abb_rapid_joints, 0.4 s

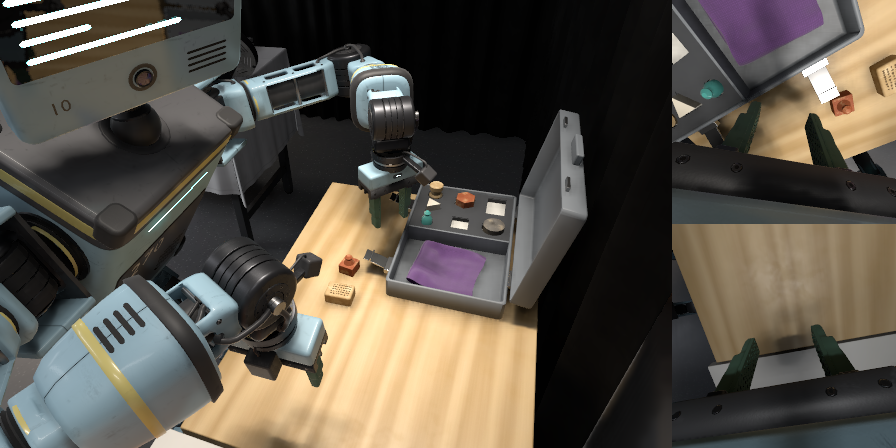R joints 143 52 -96 117 109 -83 -26, 456 -192 138, 0 19 -98, 100 1 0, 61. L joints 131 46 -88 111 97 -95 21, 489 205 98, 0 0 -100, -69 -72 0, 52. Torso joints 292. Base. Camera 661 -493 667, -30 72 -63, 94 33 -7
T_ROB_R: MoveAbsJ [143.4,51.9,-95.7,116.9,109.5,-83.5,-25.9], vmax, fine, tool0;
T_ROB_R: g_MoveTo 60.5;
T_ROB_L: MoveAbsJ [130.8,46.0,-87.7,110.7,96.8,-94.9,21.5], vmax, fine, tool0;
T_ROB_L: g_MoveTo 51.8;
Set_torso [291.7];
Set_base [0.0,0.0,0.0];

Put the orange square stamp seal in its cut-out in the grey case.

T_ROB_R: MoveAbsJ [143.2,51.9,-95.9,116.9,109.3,-83.3,-25.9], vmax, fine, tool0;
T_ROB_L: MoveAbsJ [131.3,42.5,-89.3,116.8,97.3,-92.6,48.2], vmax, fine, tool0;
Set_torso [293.7];
Set_base [0.1,0.1,0.0];
